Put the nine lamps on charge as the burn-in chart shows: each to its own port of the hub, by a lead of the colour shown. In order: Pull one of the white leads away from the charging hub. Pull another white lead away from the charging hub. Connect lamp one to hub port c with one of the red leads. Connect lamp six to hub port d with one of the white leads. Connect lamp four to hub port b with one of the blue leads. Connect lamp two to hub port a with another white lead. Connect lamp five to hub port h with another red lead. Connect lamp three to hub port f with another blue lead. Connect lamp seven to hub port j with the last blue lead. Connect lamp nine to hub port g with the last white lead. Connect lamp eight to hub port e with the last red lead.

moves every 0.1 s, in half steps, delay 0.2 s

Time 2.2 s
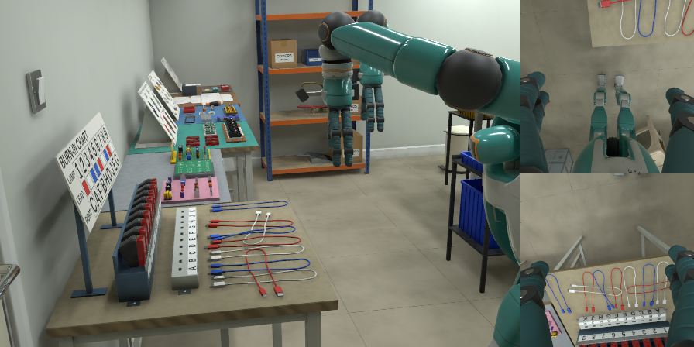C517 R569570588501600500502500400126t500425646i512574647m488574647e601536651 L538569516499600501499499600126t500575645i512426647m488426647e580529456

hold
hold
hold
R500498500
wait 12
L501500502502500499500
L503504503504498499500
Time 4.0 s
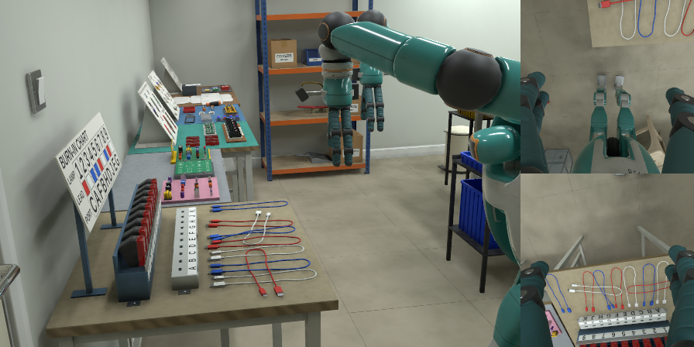C517 R569570588500600500502500400126t500425646i512574647m488574647e601536651 L538568516499600501499499600126t500575645i512426647m488426647e580529456

L505506505507496496500e504496491
L508508508511494495500
L511510510515492494500e507494481
L514514513518490491500e508490477
L516512514520488490500e510490475
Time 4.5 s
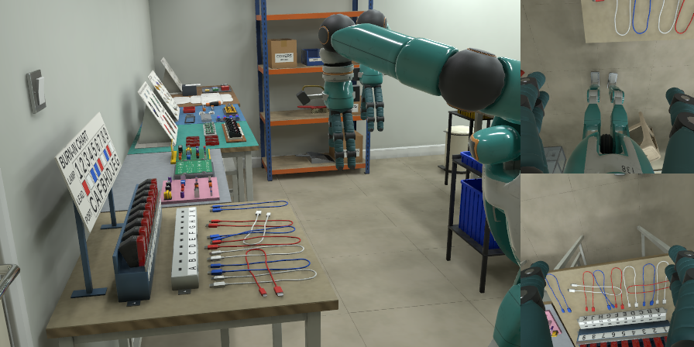C517 R569570588500600500502500400126t500425646i512574647m488574647e601536651 L540570518502600508495492600126t500575645i512426647m488426647e581529454

L519514518524486488500e511496470
L522508521529482486500e515492465
L525508522532476481500e517492462
L525500524534472479500e519492462
L522492529537470478500e519494462
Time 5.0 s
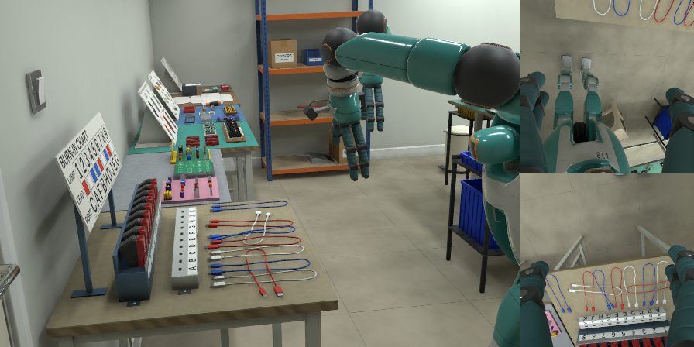C517 R569570588500600500502500400126t500425646i512574647m488574647e601536651 L545573523511594531479472594126t500575645i512426647m488426647e584526447

L519480534541466477500e521492461
L514468538545462474500e523492463
L506454540548458471500e524492465
L496440540550456470500e523490469
L487430539550454470500e521492472
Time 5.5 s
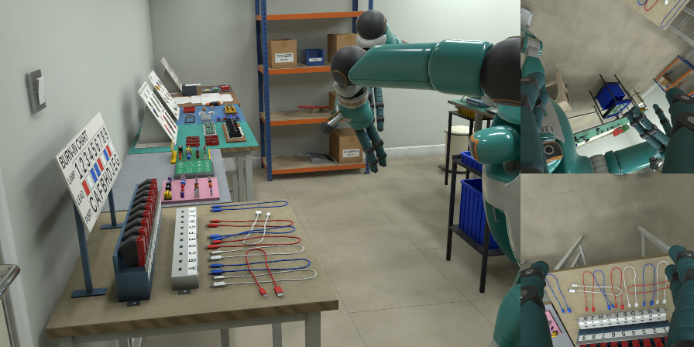C517 R569570588500600500502500400126t500425646i512574647m488574647e601536651 L551567533514572568443450565126t500575645i512426647m488426647e589524437

L478416535551454472500e520492474
L470410529551452472500e519492476
L463412518548450471500e519492478
L458414505544448470500e518490483
L455430493541448466500e517492485
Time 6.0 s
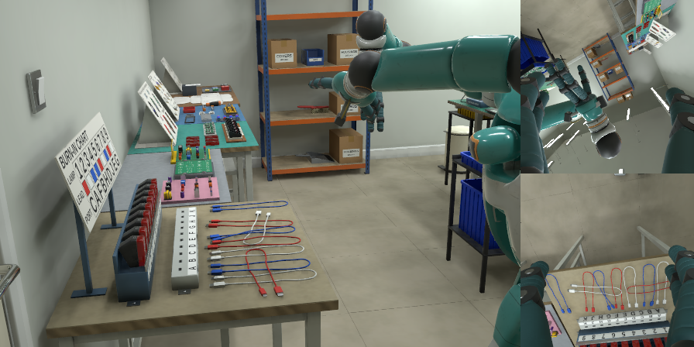C517 R569570588501600500502500400126t500425646i512574647m488574647e601536651 L545545543491531595412454507126t500575645i512426647m488426647e595521429

L454450483535448462500
L455466471527446460500
L461490461520446457500e515490488
L471510454515448455500e515494486
L484532448508452452500e515494488
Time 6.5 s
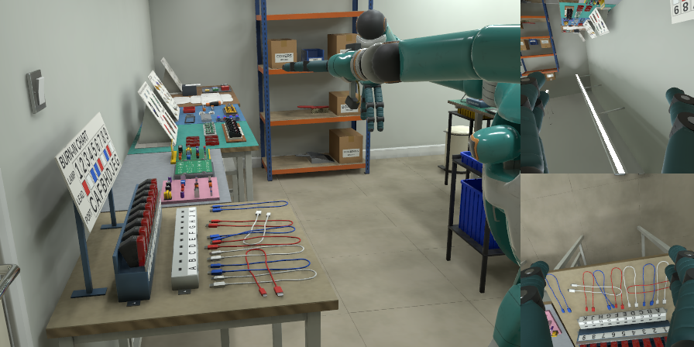C517 R569570588500600500502500400126t500425646i512574647m488574647e601536651 L531529538451511586413492451126t500575645i512426647m488426647e600518425

L498548445501454450500e517490487
L514560443495456450500e516490490
L528572443490462449500e513494493
L543572443487466450500e516488492
L557576443482470449500e515488494
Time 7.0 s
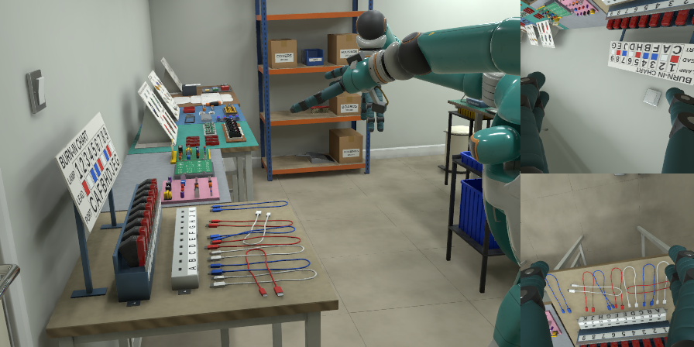C517 R569570588501600500502500400126t500425646i512574647m488574647e601536651 L529540525429534562444525421126t500575645i512426647m488426647e604516422

L568572443479474452500e512494493
L576564445477478454500e513492494
L581558447476482455500e509494495
L582546451477484459500
L581542454478488462500
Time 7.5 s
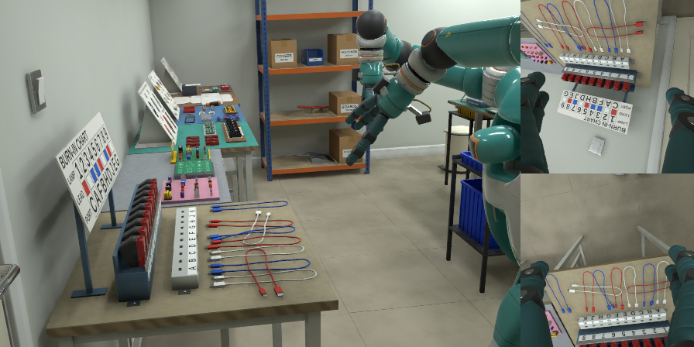C517 R569570588500600500502500400126t500425646i512574647m488574647e601536651 L546561508441573534481528406126t500575645i512426647m488426647e609514419

L576532457479492466500
L570524461480494470500
L561518465483494474500
L552512472486496477500
L543508476487498481500
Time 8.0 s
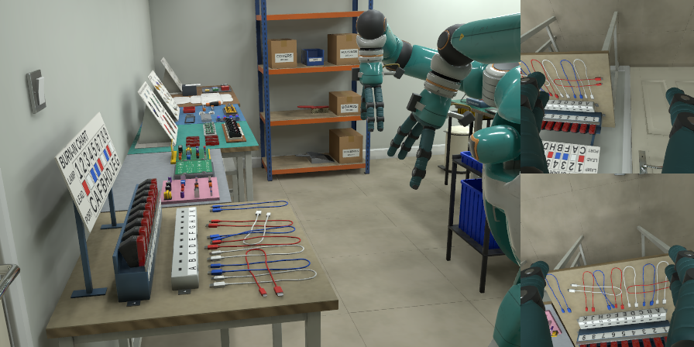C517 R569570588500600500502500400126t500425646i512574647m488574647e601536651 L570572494469595509499510400126t500575645i512426647m488426647e612512417

L532504481490498486500
L522502488494498491500
L511502495497500495500
hold
L500500500
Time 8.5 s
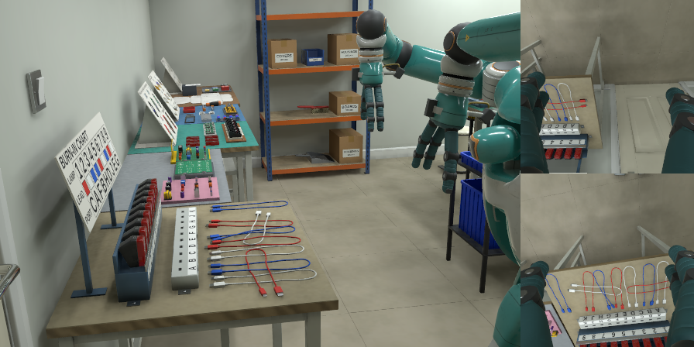C517 R569570588500600500502500400126t500425646i512574647m488574647e601536651 L580574488482598500502500400126t500575645i512426647m488426647e613512417

hold
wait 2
R500500500500498500500
R503502497499496498500
R506504492497492497500
R508504490495488495500
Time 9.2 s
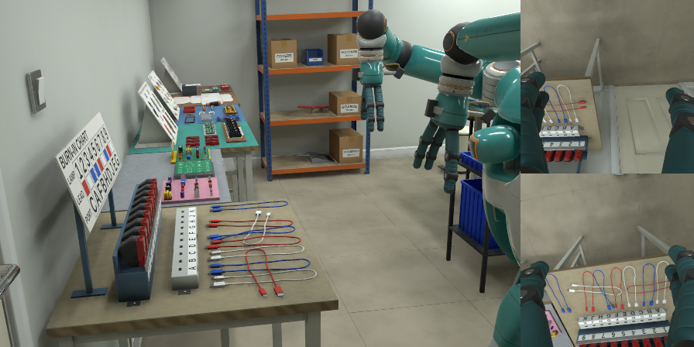C517 R569570588500600500503500400126t500425646i512574647m488574647e601536651 L580574488483598500501500400126t500575645i512426647m488426647e613512417

R509506487492484494500e503496503
R512508484490480492500e505492505
R516506481488478493500e505496505
R519506478486476493500e505498503
R520508476483472492500e505498503
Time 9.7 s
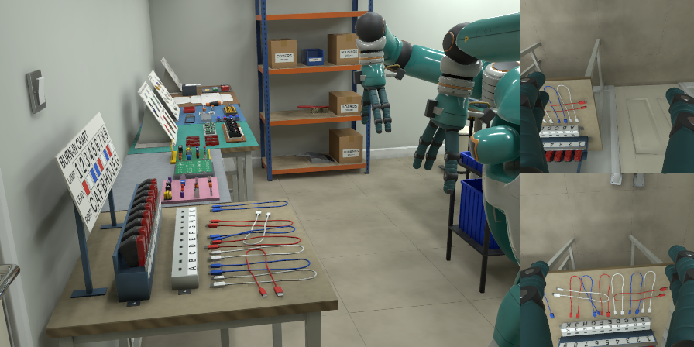C517 R572572584506600495516494401126t500425646i512574647m488574647e601535651 L580574488483599500501500400126t500575645i512426647m488426647e613512417

R522508473481468491500e505496503
R525506471479468491500e505496503
R527504470475466490500e507496504
R529502468473464491500e507496504
R530500463469464492500e508496506
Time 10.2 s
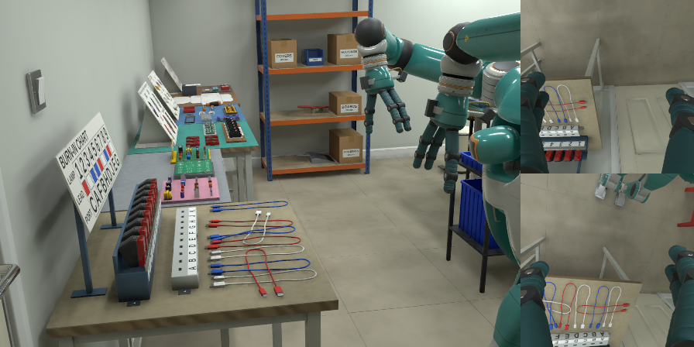C517 R578573577517597481540476412126t500425646i512574647m488574647e603535652 L580574488483598500501500400126t500575645i512426647m488426647e613512417

R529498461465466495500e508496506
R527494462462468496500e510496508
R527488460458468499500e510496508
R524484458456470499500e510496508
R520484459453474502500e510496506
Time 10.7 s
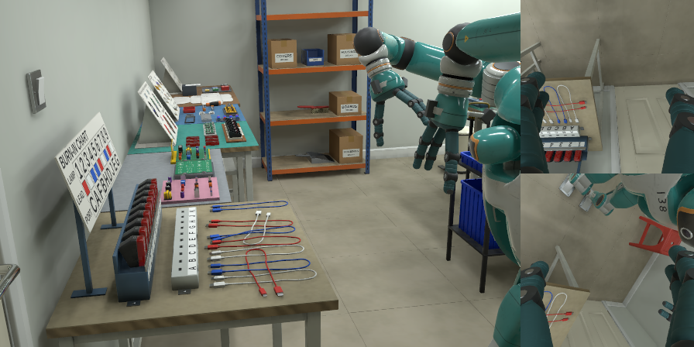C517 R587573567533586461563449441126t500425646i512574647m488574647e605533653 L580574488483598500501500400126t500575645i512426647m488426647e613512417

R514480461452478507500e512494507
R508478461451482509500e510498508
R502472462449486511500e512496507
R495472464448492516500e512498507
R485472467449498520500e515496510
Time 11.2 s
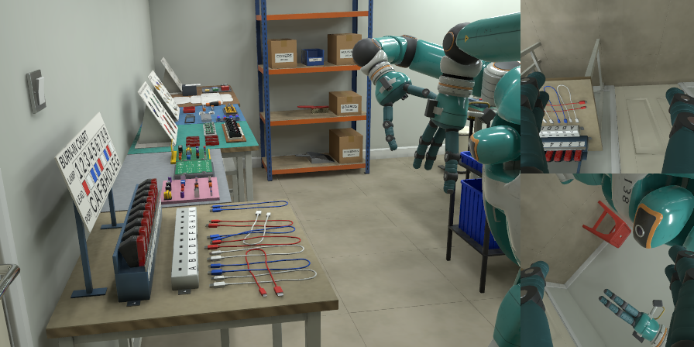C517 R592567554542564436575435484126t500425646i512574647m488574647e607532655 L580574488483598500501500400126t500575645i512426647m488426647e613512417

R476476471454504523500e513496509
R467474476457510526500e515494509
R457478480460516529500e515496509
R446478483463524533500e517494510
R429480490470534535500e517492508
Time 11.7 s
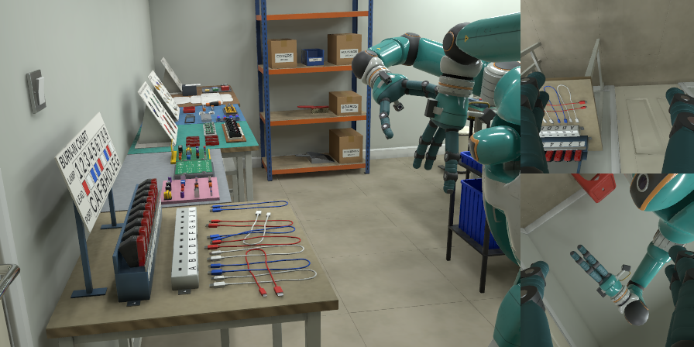C517 R587559545532537413586450510126t500425646i512574647m488574647e611531657 L580574488483598500501500400126t500575645i512426647m488426647e613512417

R412478496479544537500e516488506
R404480505488552534500e516486506
R405484517498556530500e515484502
R410488528504556524500e515484502
R417490537509554518500
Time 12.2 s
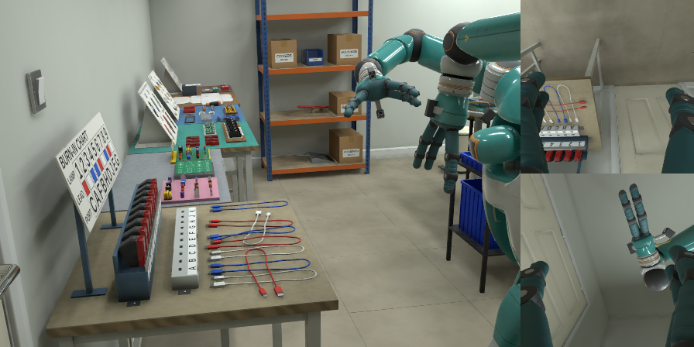C517 R567553542495520402597478491126t500425646i512574647m488574647e615528659 L580574488483598500501500400126t500575645i512426647m488426647e613512417

R426496540513552509500
R437500542512552497500e503484495
R449504541507550486500e498490494
R466514534505546472500e494486491
R482516526501542465500e488484485
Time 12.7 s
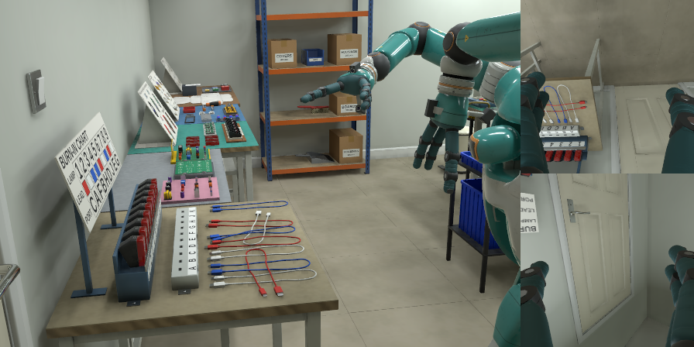C517 R541551553442523422579496439126t500425646i512574647m488574647e618524659 L580574488483598500501500400126t500575645i512426647m488426647e613512417

R497530519502538460500e486484485
R511532518504534460500e485486483
R523536517506530459500e486488485
R533536516508528459500
R543536515510524460500
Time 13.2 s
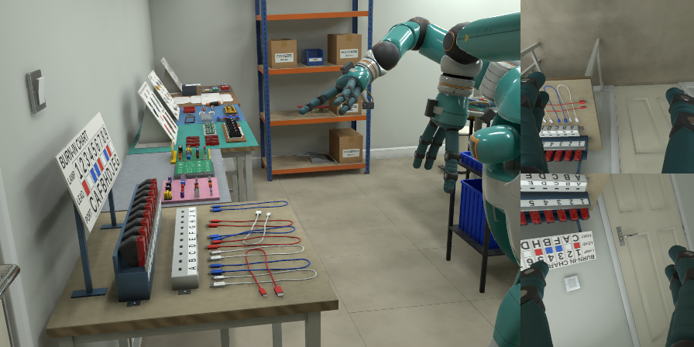C517 R537558561429548449547479414126t500425646i512574647m488574647e615520656 L580574488483598500501500400126t500575645i512426647m488426647e613512417

R549534514513520461500
R554534515515516463500
R558528516515514465500e489494489
R560524515515512465500
R558520516516510467500
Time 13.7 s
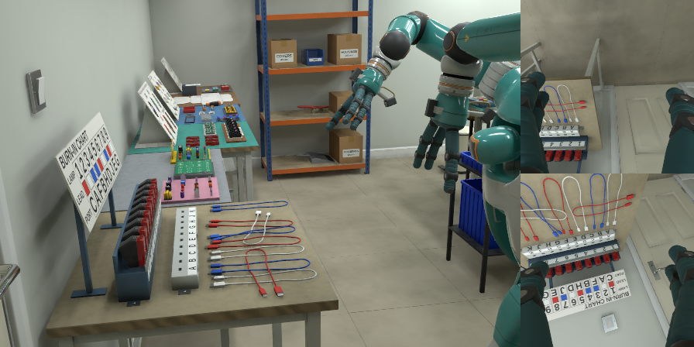C517 R550569566443577471518477404126t500425646i512574647m488574647e612515652 L580574488483598500501500400126t500575645i512426647m488426647e613512417

R556514516515506471500
R554510515514504476500
R549508514515504477500
R545504513513504480500
R539502513512502482500
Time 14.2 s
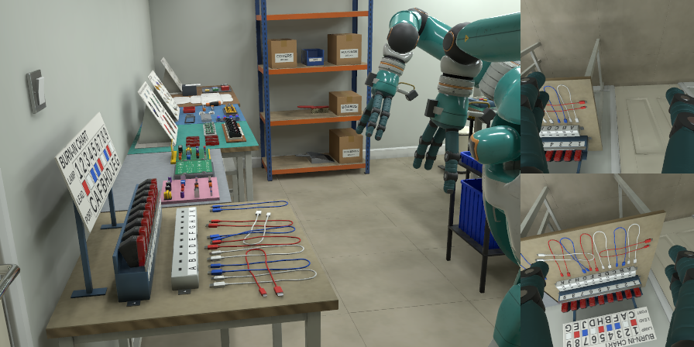C517 R565573571463592486506487401126t500425646i512574647m488574647e611513650 L580574488483598500501500400126t500575645i512426647m488426647e613512417

R532502510510502485500
R525502508507502488500
R520500505506500490500
R514498505
R505500503501500498500
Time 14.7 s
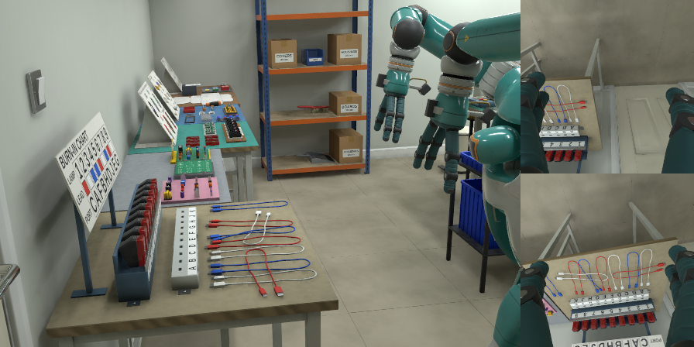C517 R577574575480598498501498400126t500425646i512574647m488574647e610512648 L580574488483598500501500400126t500575645i512426647m488426647e613512417

hold
R500500500
hold
hold
Rt500507500i500493500m500493500 Lt500492500i500508500m500508500
Rt500512500i500488500m500488500 Lt500488500i500512500m500512500
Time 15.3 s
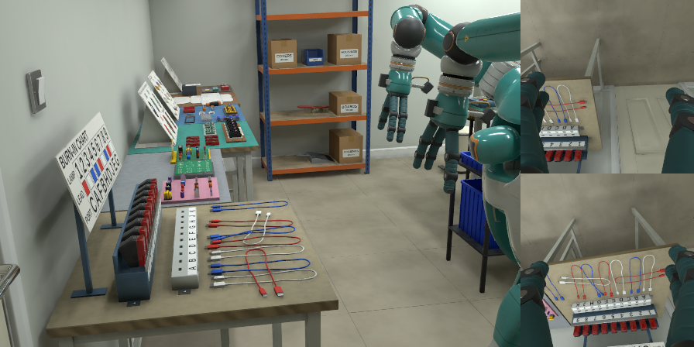C517 R579574575482598499502500400126t500425646i512574647m488574647e610511648 L580574488483598500501500400126t500575645i512426647m488426647e613512417

Rt500511500i500489500m500489500 Lt500489500i500511500m500511500
R500500500502500499500t500509499i500490499m500490499 Lt500491500i500511500m500511500
Rt500507500i500489500m500489500 Lt500493500i500511500m500511500
Rt500506500i500489500m500489500 Lt500494500i500511500m500511500
Rt500506500i500488500m500488500 Lt500494500i500511500m500511500
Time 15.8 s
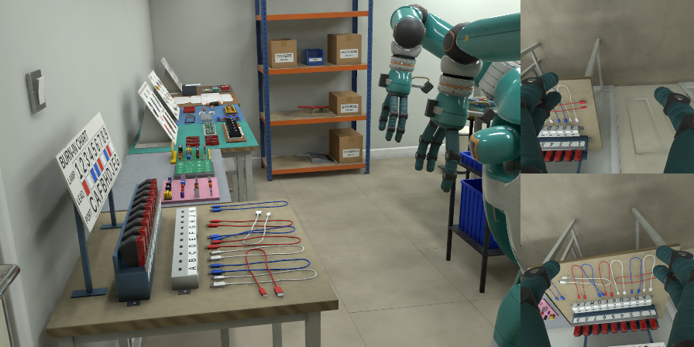C517 R579574576483598500502501400102t500439646i512558647m488558647e610511647 L580574488483598500501500400102t500561646i512442647m488442647e613512417

Rt500507500i500489497m500489497 Lt500494500i500511497m500511497
Rt500507500i500489492m500489492 Lt500493500i500511493m500511493
Rt500508500i500487486m500487486 Lt500492499i500512486m500512486
Rt500509497i500488487m500488487 Lt500491497i500512487m500512487
Rt500509494i500489492m500489492 Lt500491493i500511491m500511491
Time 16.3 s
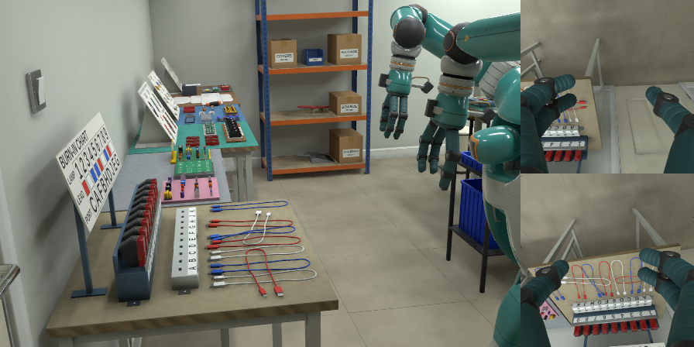C517 R579574576483598500502501400073t500449646i512539641m488539641e610511647 L580574488483598500501500400073t500551646i512460642m488460642e613512417

Rt500509490i500490497m500490497 Lt500491490i500510496m500510496
Rt500512486i500494499m500494499 Lt500487487i500509499m500509499
Rt500511489i500494499m500494499 Lt500489490i500505500m500505500
Rt500508494i500495500m500495500 Lt500492494i500505500m500505500 B501499500
Rt500506499 Lt500495498 B504496501
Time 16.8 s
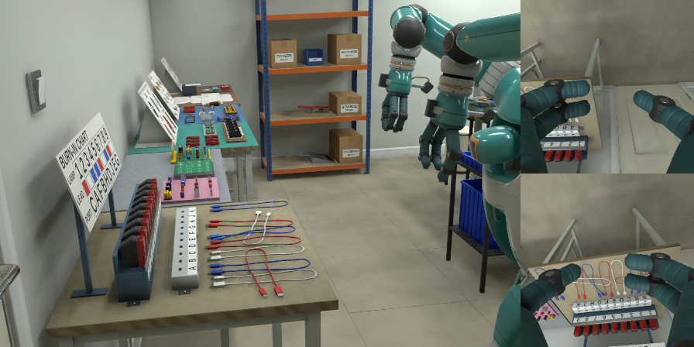C517 R579574576483598500502501400041t500467633i512524631m488524631e610511647 L580574488483598500501500400040t500533633i512477631m488477631e613512417

Rt500505500i500497500m500497500 Lt500495500 B509492502
Rt500506500 Lt500495500 B515487504
Rt500504499i500499499m500499499 Lt500496499i500501499m500501499 B520482505
Rt500507498i500495498m500495498 Lt500492497i500505498m500505498 B524478506
Rt500501500i500499500m500499500 Lt500499500i500501500m500501500 B528474507
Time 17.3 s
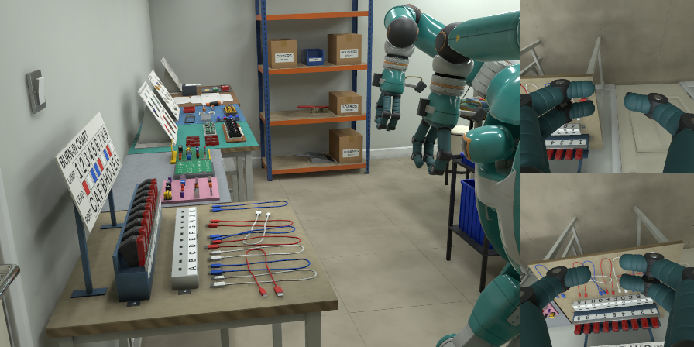C517 R574574579482598500502501400026t500476629i512519631m488519631e605511650 L576574491482598500502500400027t500524629i512480631m488480631e610512420

Rt500504499i500496499m500496499 Lt500495499i500505499m500505499 B532471507
Rt500500501i500502501m500502501 Lt500500502i500498501m500498501 B534469508
B537467509
Ri500503501m500503501 B539465510
B540464510
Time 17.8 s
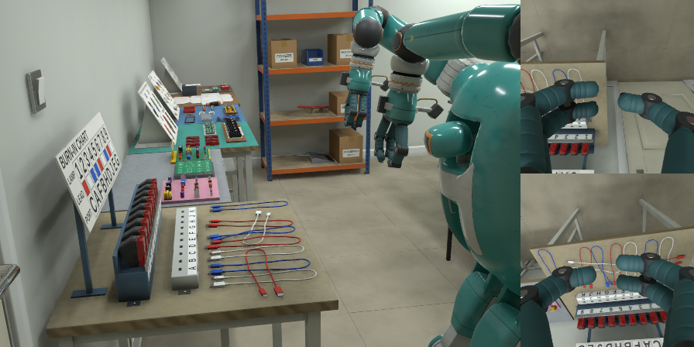C517 R555574591483598500505501400020t500480629i512517630m488517630e586511663 L560574504483598499505500400019t500519629i512483630m488483630e597512433

B540464510
B540464509
B540465509
B538466509
B536468509
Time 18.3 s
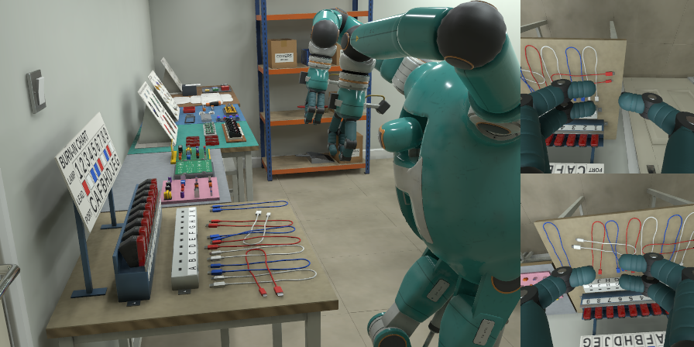C517 R533574605483598499509501400022t500480629i512519631m488519631e558511679 L540574518483598499508500400022t500520630i512481630m488481630e578512449

B533470508
B529473507
B525477506
B521481505
B517485504
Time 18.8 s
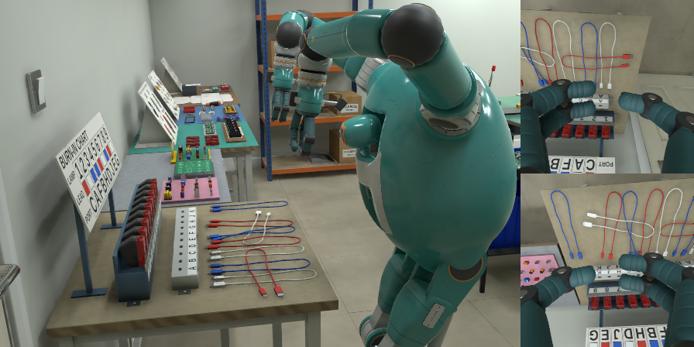C517 R509574619483599498512500401022t500480629i512519631m488519631e534511692 L519574532483598498512500401022t500520630i512481630m488481630e561512464

B512490503
B507494502
hold
hold
E500501
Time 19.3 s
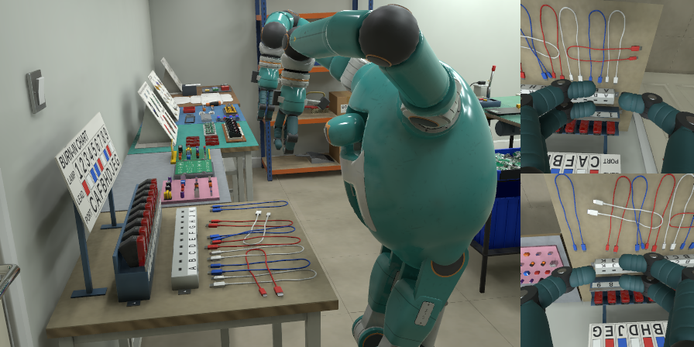C517 R501574623483599498513500401022t500480629i512519631m488519631e523511698 L512574536483599498513500401022t500520630i512481630m488481630e553512469

E508514
E524542
E542572
E553591
E551589
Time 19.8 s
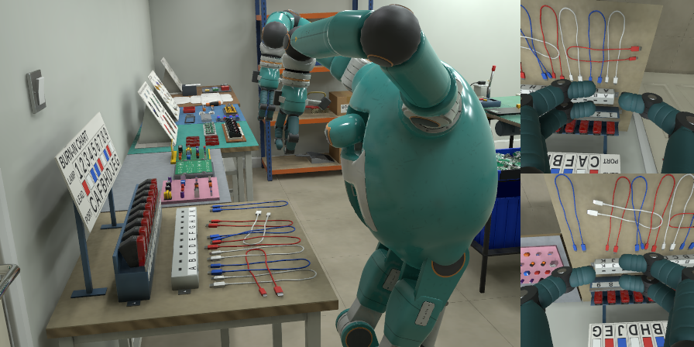C517 R501574623483598498513501401022t500480629i512519631m488519631e523511698 L513574536483598498513500401022t500520630i512481630m488481630e553512469

E538566
hold
hold
hold
hold
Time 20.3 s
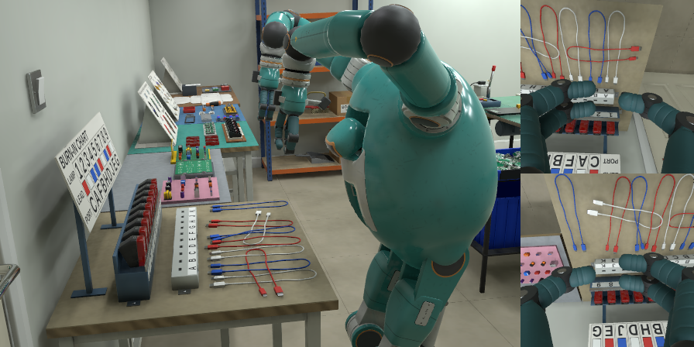C517 R501574623483598498513501401022t500480629i512519631m488519631e523511698 L513574536483598498513500401022t500520630i512481630m488481630e553512469

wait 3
B501501500
B500506500
B500512500
B500518500
B500524499
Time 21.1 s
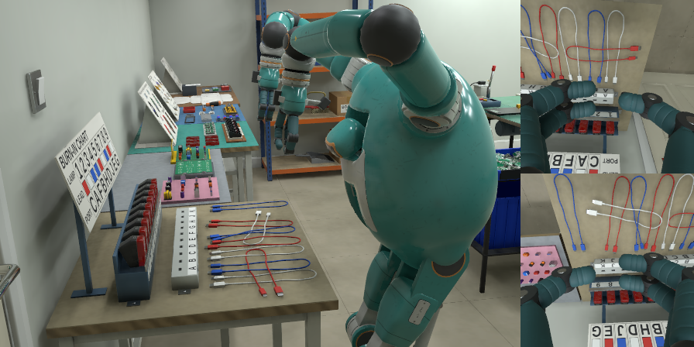C517 R501574622483598498513500401022t500480629i512519631m488519631e523511697 L512574535483598498513500401022t500520630i512481630m488481630e553512468

B500528499
B500531500
B500533500
B500535499
B500535499
